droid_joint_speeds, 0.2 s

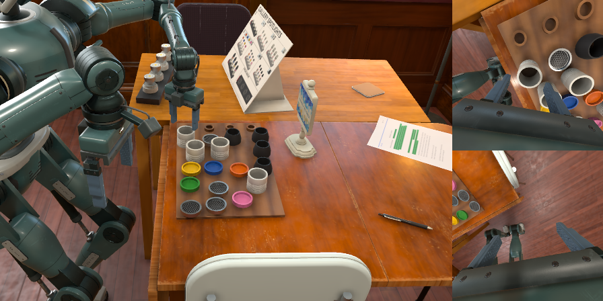R joints 109 67 -83 106 -75 111 -137, 400 -330 319, 1 0 -100, 0 -100 0, 110. L joints 88 61 -102 123 82 -79 135, 368 237 89, 0 -1 -100, 95 -31 1, 67. Torso joints 338. Base. Camera 693 -911 838, -13 80 -58, 98 20 5

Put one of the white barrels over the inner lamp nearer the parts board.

[0.00, 0.00, 0.00, 0.00, 0.00, 0.00, 0.00, 0.00, -0.12, -0.06, -0.05, -0.08, -0.16, 0.11, 0.03, 0.39, 0.000, 0.000, 0.000, 0.00]
